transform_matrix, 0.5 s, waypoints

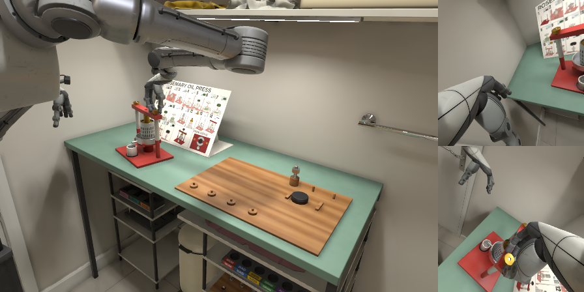R 556 -48 1068, -1 -2 -100, 28 96 -2, 26, tips 15 29 134, 25 71 135, 7 72 135, -11 45 63. L 370 236 1032, 0 0 -100, -82 -57 0, 104, tips 9 10 133, 25 -112 135, 6 -113 135, -11 -113 131. Base. Camera -316 -718 1370, 84 38 -38, 43 -90 3
right matrix: -0.961 0.278 -0.007 0.556 0.278 0.960 -0.018 -0.048 0.002 -0.019 -1.000 1.068; gripper: 0.026; thumb: 0.015 0.029 0.134; index: 0.025 0.071 0.135; middle: 0.007 0.072 0.135; ring: -0.011 0.045 0.063
left matrix: 0.574 -0.819 -0.002 0.370 -0.819 -0.574 -0.001 0.236 0.000 0.002 -1.000 1.032; gripper: 0.104; thumb: 0.009 0.010 0.133; index: 0.025 -0.112 0.135; middle: 0.006 -0.113 0.135; ring: -0.011 -0.113 0.131
base: 0.000 0.000 0.000

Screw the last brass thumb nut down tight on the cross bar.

right matrix: -0.824 -0.567 -0.008 0.558 -0.567 0.824 -0.004 -0.047 0.009 0.001 -1.000 1.068; gripper: 0.023; thumb: 0.016 0.033 0.134; index: 0.025 0.072 0.135; middle: 0.007 0.069 0.135; ring: -0.011 0.043 0.070
left matrix: 0.574 -0.819 -0.003 0.371 -0.819 -0.574 -0.003 0.237 0.001 0.004 -1.000 1.032
